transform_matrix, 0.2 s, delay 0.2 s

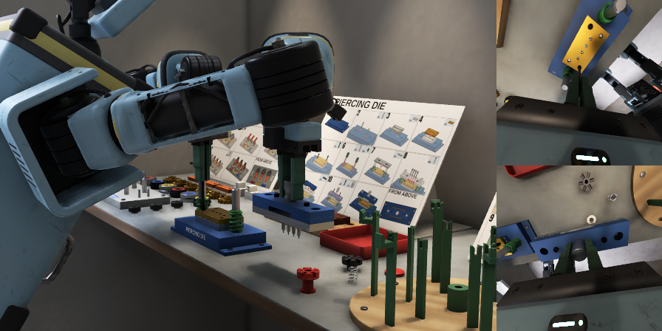R 436 -237 143, 1 0 -100, 8 -100 0, 24. L 400 73 128, 0 0 -100, -91 -41 0, 4. Base. Camera -185 -1345 384, 43 89 -15, 90 -44 0
right matrix: 0.997 0.078 0.007 0.436 0.078 -0.997 -0.002 -0.237 0.006 0.002 -1.000 0.143; gripper: 0.024
left matrix: 0.412 -0.911 -0.002 0.400 -0.911 -0.412 -0.003 0.073 0.002 0.003 -1.000 0.128; gripper: 0.004
base: 0.000 0.000 0.000

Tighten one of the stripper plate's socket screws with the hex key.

right matrix: 0.997 0.078 0.008 0.435 0.078 -0.997 -0.002 -0.236 0.008 0.003 -1.000 0.149; gripper: 0.000
left matrix: 0.782 -0.624 -0.001 0.399 -0.624 -0.782 0.003 0.073 -0.003 -0.002 -1.000 0.135; gripper: 0.000
